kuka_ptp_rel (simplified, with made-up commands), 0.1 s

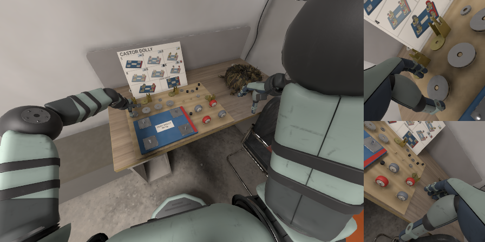R joints 157 -13 -60 124 -56 -13 -17, 421 -354 251, 0 0 -100, 100 0 0, 81, tips 13 -10 103, 18 89 104, 3 90 105, -11 90 102. L joints 109 15 43 67 36 -1 -29, 678 165 50, 0 0 -100, -100 -2 0, 61, tips 13 -3 105, 19 -78 106, 5 -76 105, -9 -34 55. Torso joints 618. Base. Camera 127 -17 594, 60 -14 -79, -22 -97 0

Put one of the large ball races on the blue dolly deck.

L: PTP_REL {A1 -0.76, A2 -0.14, A3 -0.22, A4 -0.37, A5 -0.54, A6 0.34, A7 -0.01}
L: GRIP(54.4)
L: SET_thumb({thumb_x 0.1, thumb_y -2.7, thumb_z 0.0})
L: SET_index({index_x 0.0, index_y 2.8, index_z 0.0})
L: SET_middle({middle_x 0.0, middle_y 2.8, middle_z 0.0})
